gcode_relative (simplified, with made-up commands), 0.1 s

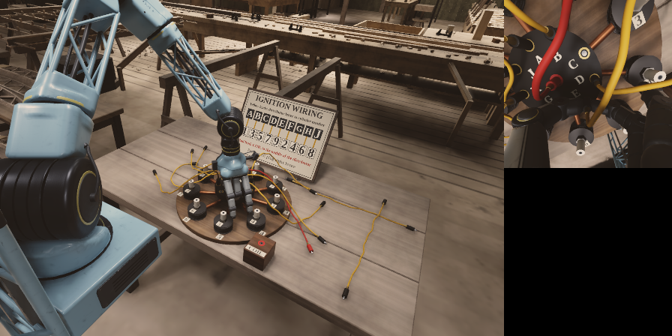R 586 -47 945, 0 -4 -100, -62 -78 3, 8, tips 0 -18 157, 30 94 176, 0 13 159, -30 95 176. Base. Camera -123 -454 1621, 75 35 -56, 46 -88 6

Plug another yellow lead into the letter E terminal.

G91 G1 X0.0 Y-0.1 Z1.3 A0.0 B0.0 C0.0 S0.0
